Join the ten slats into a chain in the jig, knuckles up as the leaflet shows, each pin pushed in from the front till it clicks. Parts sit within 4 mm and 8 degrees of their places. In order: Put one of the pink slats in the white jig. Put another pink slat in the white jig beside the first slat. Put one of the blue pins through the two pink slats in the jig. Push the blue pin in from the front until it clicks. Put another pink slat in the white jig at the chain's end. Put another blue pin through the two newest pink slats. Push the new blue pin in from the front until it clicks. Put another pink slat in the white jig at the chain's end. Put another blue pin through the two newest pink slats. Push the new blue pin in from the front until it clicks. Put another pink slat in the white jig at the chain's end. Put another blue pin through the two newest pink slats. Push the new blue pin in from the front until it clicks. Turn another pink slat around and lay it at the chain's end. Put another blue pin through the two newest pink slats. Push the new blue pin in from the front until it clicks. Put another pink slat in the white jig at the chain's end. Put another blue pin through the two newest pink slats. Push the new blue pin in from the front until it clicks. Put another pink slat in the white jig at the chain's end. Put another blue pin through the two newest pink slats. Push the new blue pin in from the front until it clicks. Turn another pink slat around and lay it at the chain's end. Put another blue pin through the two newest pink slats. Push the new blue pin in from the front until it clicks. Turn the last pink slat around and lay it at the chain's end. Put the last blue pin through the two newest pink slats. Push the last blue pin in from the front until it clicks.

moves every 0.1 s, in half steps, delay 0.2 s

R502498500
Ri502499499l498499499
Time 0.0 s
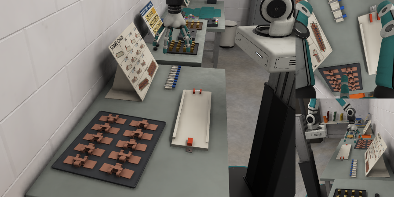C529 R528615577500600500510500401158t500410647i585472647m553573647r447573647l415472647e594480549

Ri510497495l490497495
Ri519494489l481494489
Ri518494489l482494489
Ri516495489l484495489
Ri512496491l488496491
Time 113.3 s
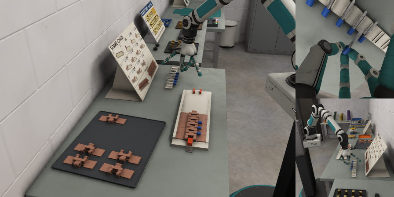C529 R546661608490599500550505586009t500487647i607465634m508511647r493509647l393465634e606540545

R528498373
R526498373499500498500
R526500373499502498500
R526500373
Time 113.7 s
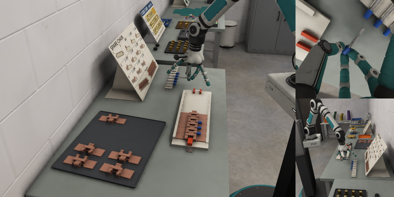C529 R552661581491600501551504586009t500487647i607465634m508511647r493509647l393465634e611528531

R528498373500500498500
R528498375
R526498375499500498500
R526500375
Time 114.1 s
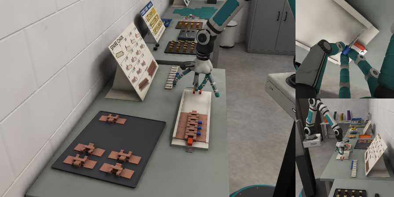C529 R557661554492600501551503586009t500487647i607465634m508511647r493509647l393465634e616521517

R526500375499502498500
R525500376
R524500382
R517508403
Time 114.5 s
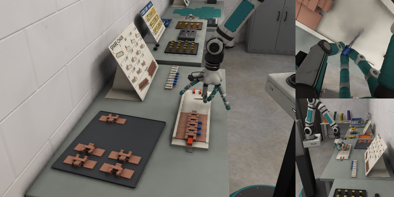C529 R562662527494600502552502585009t500487647i607465634m508511647r493509647l393465634e622516505

R510516428497500497500
R503522457
R495522478
R494518490
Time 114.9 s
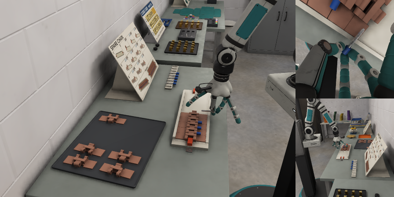C529 R566663505495600502552501585009t500487647i607465634m508511647r493509647l393465634e624515499

R497510497
hold
R500500502
hold
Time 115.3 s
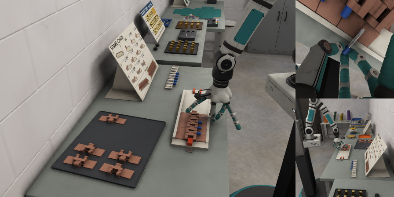C529 R565667502496600501552501585009t500487647i607465634m508511647r493509647l393465634e619517498

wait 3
R501500502
R501500504
Rt500502499m497498498r503499498
hold
hold
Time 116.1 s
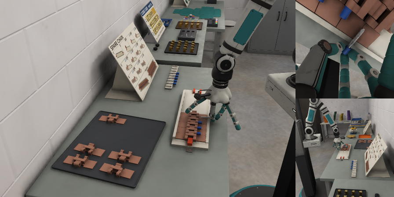C529 R565668502496600501552502585009t500487647i607465634m508511647r493509647l393465634e619517498

R498498501500500494500
R493498502499500489500
R491500502
R493500502499500498500
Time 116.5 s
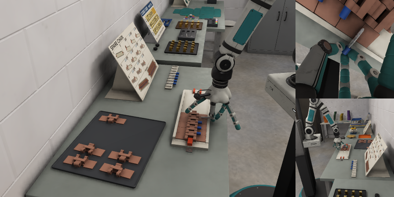C529 R565668502497600501552501585009t500487647i607465634m508511647r493510647l393465634e618517498

R495498503
R495498503
R495498503
R493500502r502498500
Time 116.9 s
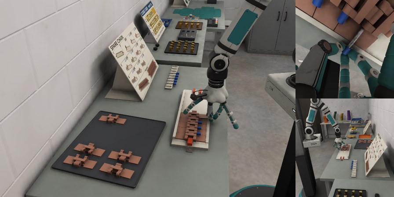C529 R563668503501600500552500585009t500487647i607465634m508511647r493510647l393465634e616518499

R495500503
hold
hold
R506498500
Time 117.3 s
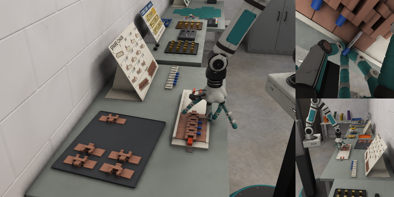C529 R562668503501600500552500585010t500487647i607465634m507511647r492510648l393465634e615519499

R513498499
R514498502500494502500m499497499r504498497
R511498505501490502500
R507498506501486504500
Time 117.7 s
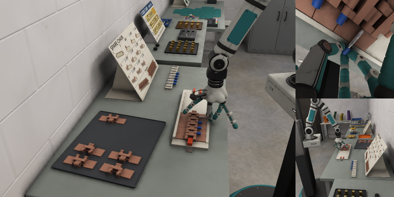C529 R563668503501600500552500585009t500487647i607465634m507511647r493510648l393465634e616518499

R505500505501486504500
R505500505
hold
hold
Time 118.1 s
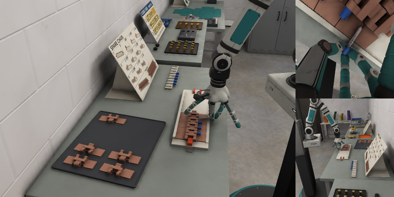C529 R565668504498600500544500590009t500487647i607465634m508510647r494510647l393465634e618518499

Rr502497499
hold
R500498498499510504500
R499498496500520506500
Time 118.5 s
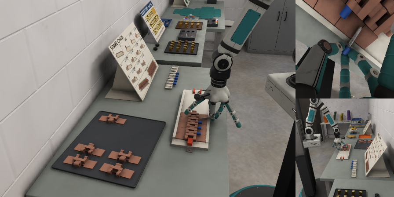C529 R565668504498600501544500590009t500487647i607465634m508510647r493510647l393465634e618517499

R500500494500522506500
R499500496500520506500
R499498498501514504500
R498498500499508504500
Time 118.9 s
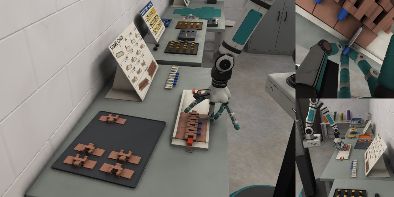C529 R564668503495600501553502585009t500487647i607465634m508510647r493509648l393465634e618517498

R498498501500504502500
R497498503
R495498503
R493500502
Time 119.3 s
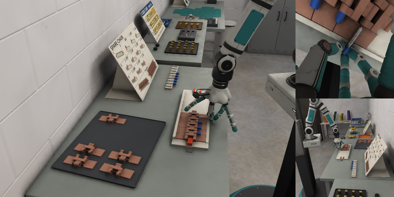C529 R563668502492600502560503580009t500487647i607465634m508510647r493509648l393465634e619517498

R493500502
R495500503
hold
R500498502
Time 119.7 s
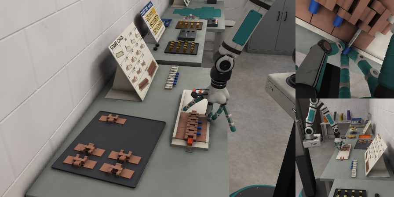C529 R562668503492600502559503580009t500487647i607465634m508510647r493509648l393465634e618517498

hold
Rm497499499r502497498
Ri500500501m497499498
R491498502499500498500t500503498i499500501m497498498r502496497l501500501
R483498504498500493500i497501502l502500501
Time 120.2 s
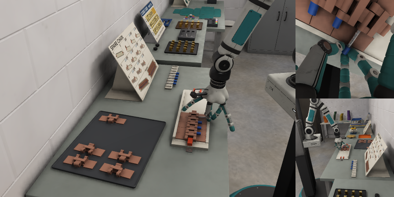C529 R561668503492600502559503580009t500487647i607465634m508510647r493509648l393465634e618517498

R478498505498500491500i498501501l501500501
R478498507500500494500i498501501r503497498
R480498505l501500501
R482500506t500502499m500498499r504497498l501500500
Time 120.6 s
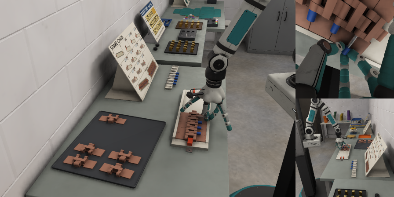C529 R559668503497600501560501580009t500487647i605466636m507510646r492509647l394465635e614519499

Rt500501500i501500500m501499500r502498499
R491500502t500499500m501500500r501500499l499500499
hold
Rt500499500m502501500r501500499
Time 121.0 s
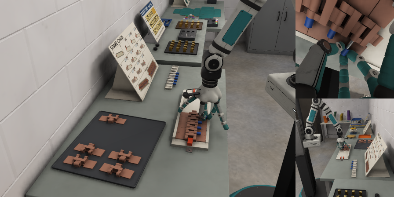C529 R556668504498600501560500580011t500487647i604466636m505511646r490510648l397466637e612520499

Rt500499500r502500499
Rt500497500m503503500r501501499
Rt500496500m504504500r501502499
Rr501503499
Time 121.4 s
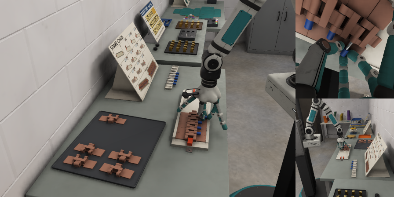C529 R556668504498600501560501580015t500485647i605466636m507512646r488512648l397466638e612520499

Rm502502501r501502499
R504500501500498500500r502502499
R518498501499482498500
R533498500499464496500m499499500
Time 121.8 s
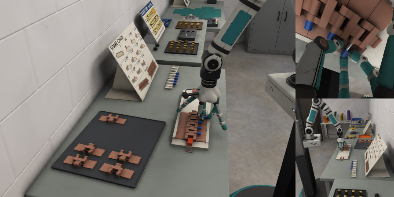C529 R555668504498600501560501580022t500482647i605466636m510516646r487515647l397466638e612520499

R533498508499454496500i502499498r499500500l496499497
R525498517500452498500i505498496m500499500r500499500l493498494
R513498520500464500500i506498495
R503498519500478500500i505498496l493498494
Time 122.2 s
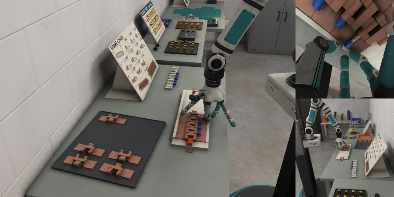C529 R561668505500600500536500593021t500482647i606466635m509515647r488515647l396466637e614519499

R490500514500490500500i503499497m501500500l493498494
R479500509l494498494
R473500508l497499497
R471498507
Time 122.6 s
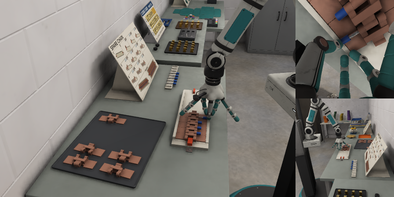C529 R560668508500600500522500598020t500482647i612464630m510515647r489515647l389464631e615519500

R471498507l497499497
R478498507t500500499
R484498504
hold
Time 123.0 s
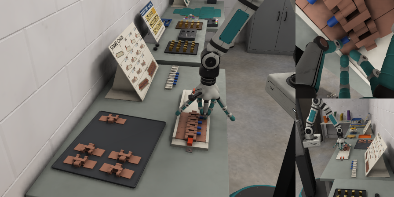C529 R556668509501600500522500598020t500482647i612464629m511515647r489514647l389464631e611520501

R502498500
R511496499t500501500
R513492499
R510488501t500500501
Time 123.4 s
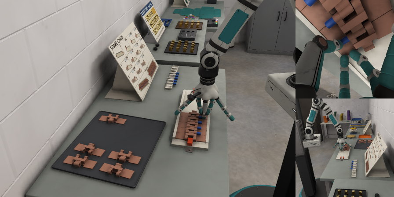C529 R556668509500600500522500598020t500482646i612464629m510515647r489514647l388464630e611520501

R506490500
hold
hold
hold
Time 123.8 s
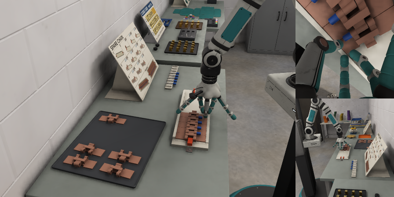C529 R557666508500600500522500597020t500482647i612464629m510515647r489514647l388464630e614519501

R501486502
R502472500500498500500t500499500m501501500r500501500
R497470497500492500500t500495500m503504500r498504500
R490476491500482500500t500492500m505507500r496507500
R477486484500464500500t500490500m506509500r494509500
